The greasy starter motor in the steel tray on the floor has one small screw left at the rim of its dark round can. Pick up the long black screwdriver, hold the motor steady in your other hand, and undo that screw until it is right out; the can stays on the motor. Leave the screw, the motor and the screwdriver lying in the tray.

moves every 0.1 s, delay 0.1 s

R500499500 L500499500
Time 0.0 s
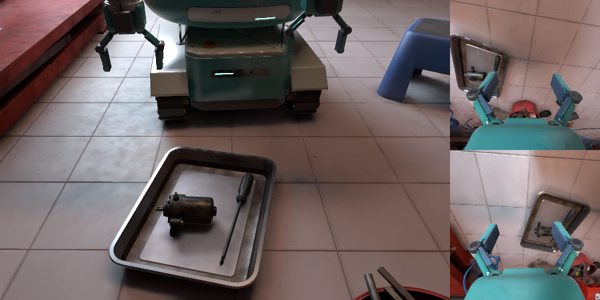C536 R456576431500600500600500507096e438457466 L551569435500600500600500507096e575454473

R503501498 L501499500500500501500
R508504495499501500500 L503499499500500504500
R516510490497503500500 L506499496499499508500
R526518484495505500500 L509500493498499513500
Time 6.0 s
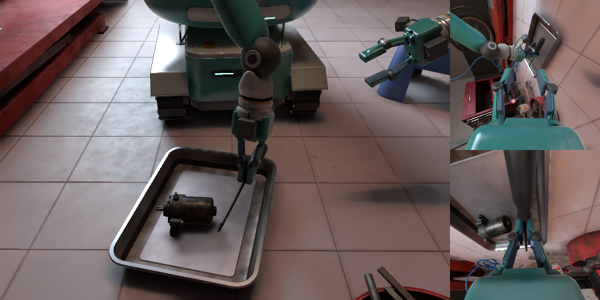C536 R515615392490597477591499458006e489512450 L576571419410542486542591507048e614493473

R517466513506517497500
R517470513506517496500
R516475513505517495500
R516480513505517495500
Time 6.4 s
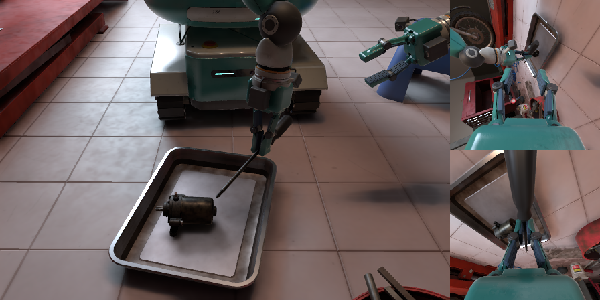C536 R522601398491599487578499437006e492502451 L576571419410542486542591507048e614493473

R517483513504517495500
R517485513504516494500
R517486513504516494500
R517487512504517494500
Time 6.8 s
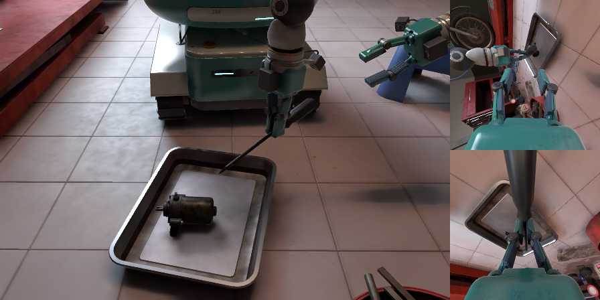C536 R530595403496600495560498420006e495496453 L576571419410542486542591507048e614493473

R517486512503517495500
R516486512503516494500
R517486513503516494500
R516487512503516494500
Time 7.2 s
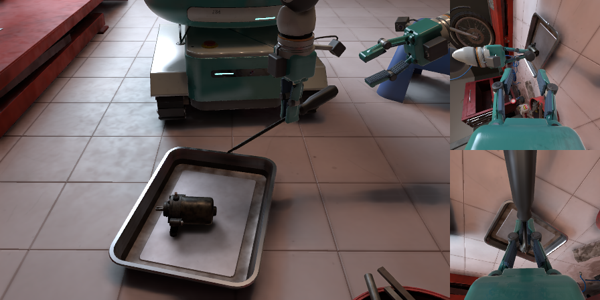C536 R537590409504600499538498407006e496491454 L576571419410542486542591507048e614493473

R515488511503515495500
R512489509503512495500
R508492506502508497500
R504496503501504498500
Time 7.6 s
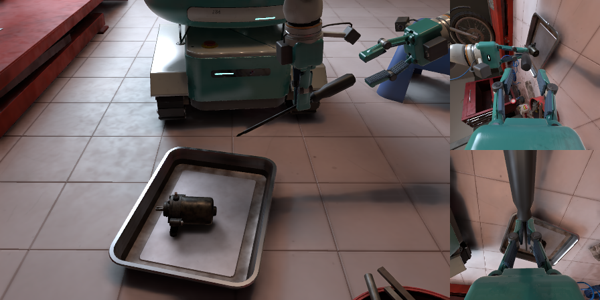C536 R543585413511599502518500402006e497487455 L576571419410542486542591507048e614493473

hold
hold
hold
R500498500 L495501500
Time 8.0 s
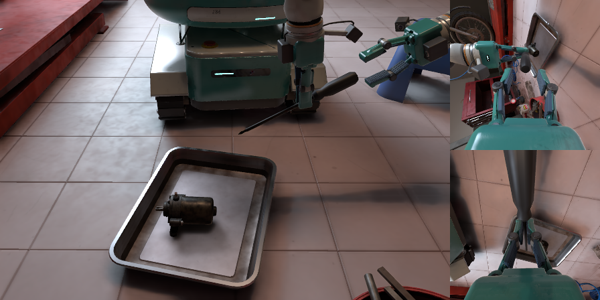C536 R544585413512599502516500401006e497486456 L576571419410542486542591507048e614493473

L489504499
L482508497501499500500
L478510496
L475511496501499500500
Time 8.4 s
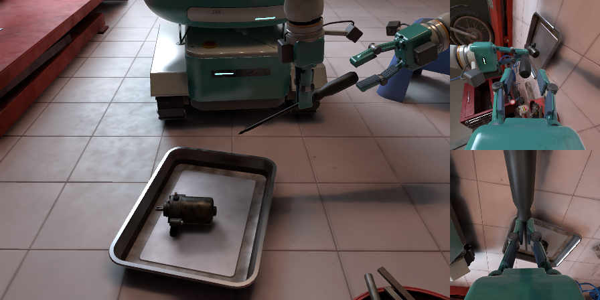C536 R544585413512599502516500401006e497486456 L571574418411542486542591508048e613494472

L476511496501499500500
L480509497
L485506497
L491502498
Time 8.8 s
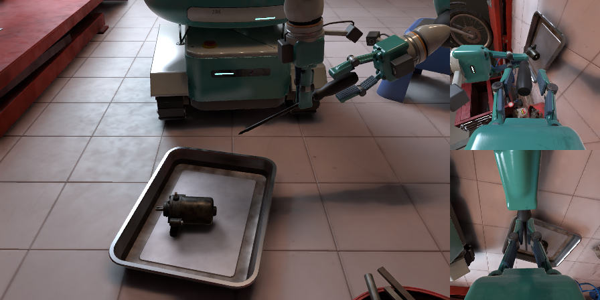C536 R544585413512599502516500401006e497486456 L561579416411542485541591509048e608496468

L495501500
hold
hold
hold
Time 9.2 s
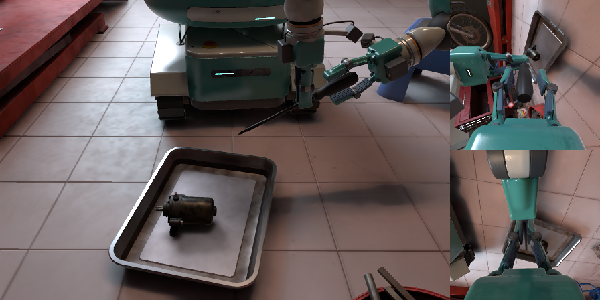C536 R544585413512599502516500401006e497486456 L559580416411543485542590509048e607497467

L500499500501500500460
L500499500501500500460
L500498500500500500460
hold
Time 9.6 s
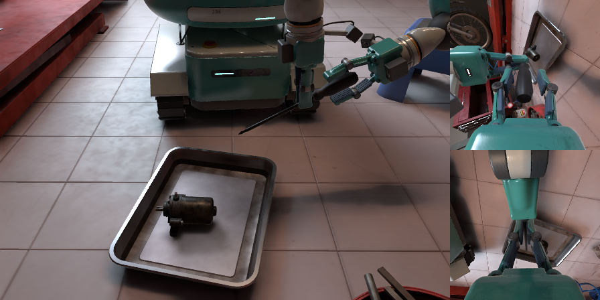C536 R544585413512599502516500401006e497486456 L559580416411543486541590510046e607497467

L500498500499500500460
L500499500500500500470
hold
L500499500500500500500
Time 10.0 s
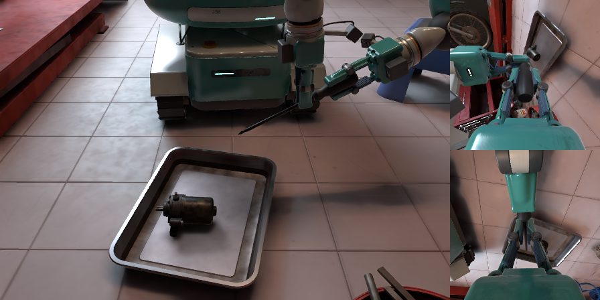C536 R544585413512599502516500401006e497486456 L559580416411542485541591510023e607497467

hold
hold
R500498500500500500524
hold
hold
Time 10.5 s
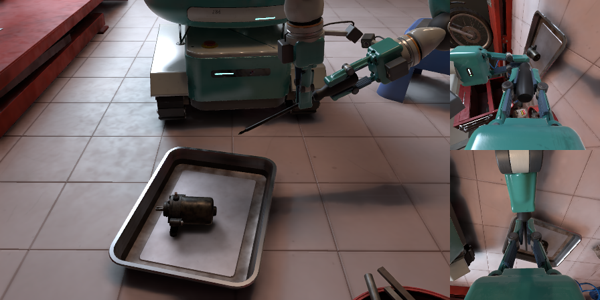C536 R544585413512599502516500401006e497486456 L559580416411542485541591510022e607497467

hold
hold
hold
R499495500
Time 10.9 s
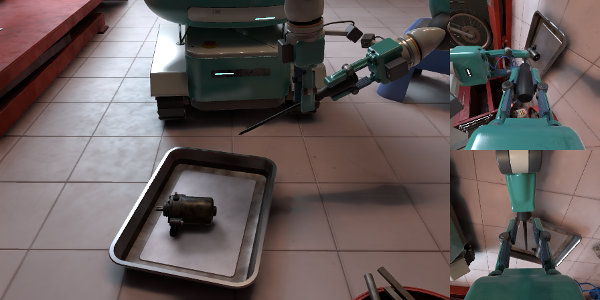C536 R544585413512599502516500401030e497486456 L559580416411543485541590510022e607497467

R497489500
R492483498
R484478496499501500500
R475482491497502500540 L502499501
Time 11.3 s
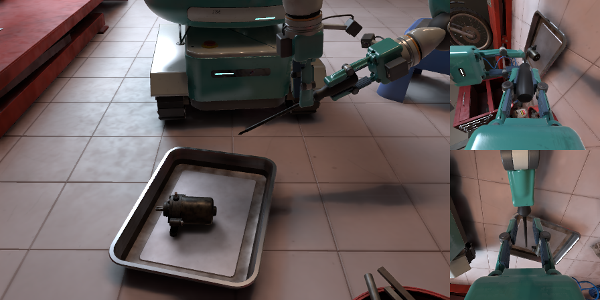C536 R542581413512599502516500401030e495483456 L559580416411542485541590510022e607497467

R466495485495503500540 L506498501
R459508481494504501540 L512498501
R455514479493505501540 L519498502
R455517478493505501540 L522499502
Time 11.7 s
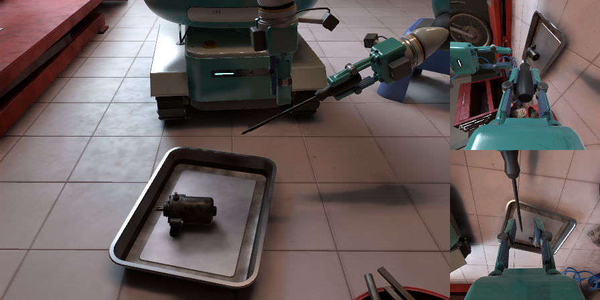C536 R528579407511599495512494401039e485477454 L562580416411543485541590510022e608497468

R455518478493504501540 L522499502
R457522479493504501531 L517499502
R460527481494504501500 L510498501
R464532483494504501500 L504498500489505498500
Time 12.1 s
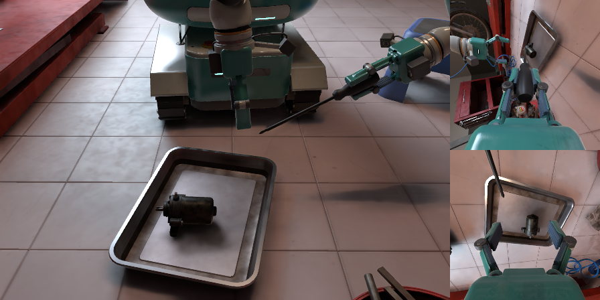C536 R509588398510598484505484401092e474481450 L571580417411542485541591510022e612500470

R467536484494503501500 L502498500471514495500
R470538485495503501500 L501498500458520493500
R473538486495503501500 L500499500454522492500
R478534489496502501500 L499499500453522492500
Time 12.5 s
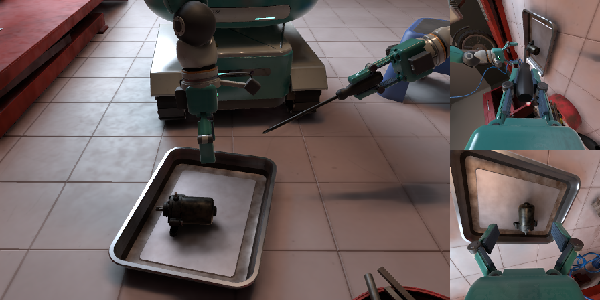C536 R494604391508597477501477403096e466494447 L572580417411543486545584470022e612500470

R486527493497502501500 L499498500453522492500
R493518496 L500498501464517494500
R498509498 L501498500482509497500
R499503499
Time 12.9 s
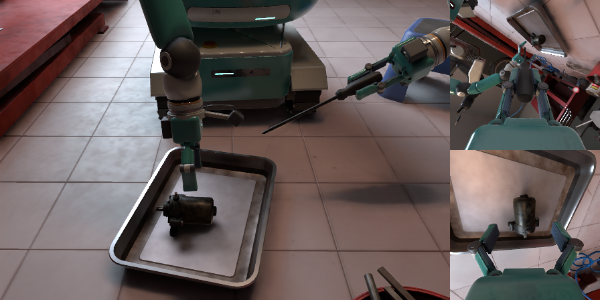C536 R487616388506596473498473404096e463505446 L572580417411543485534542416022e612500470

hold
L499498501
hold
L500498500
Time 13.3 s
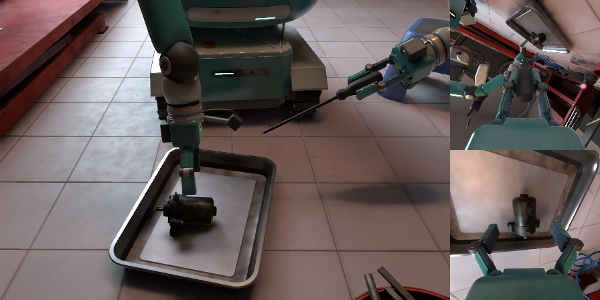C536 R487617388506596473498473404096e463507446 L572580417411543486532538413022e612500470

hold
hold
hold
R500503499500500500472
R501510498
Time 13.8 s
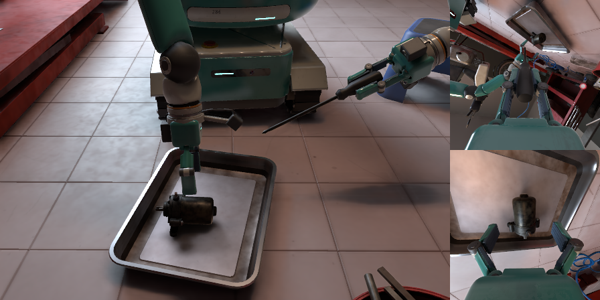C536 R487617387506596472498473404096e463506446 L572580417411543486532538413022e612500470

R501517496500501500500
R502521494
R502523493
R501521494
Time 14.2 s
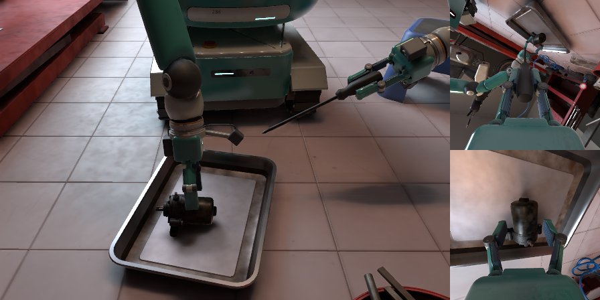C536 R488626385506596473497473404068e465515446 L572580417411543486532538413022e612500470

R500516495
R500511496
R501506497
hold
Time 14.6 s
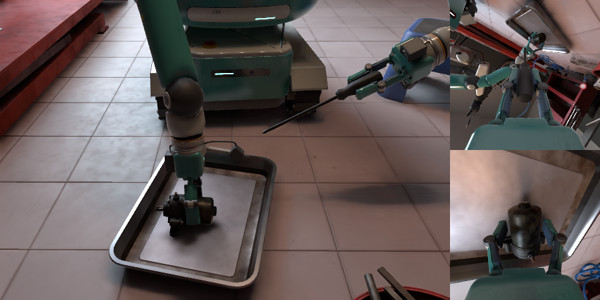C536 R488633383506596473497473404068e468526448 L572580417411543486532538413022e612500470

R500499500
hold
hold
R500498499500500500460
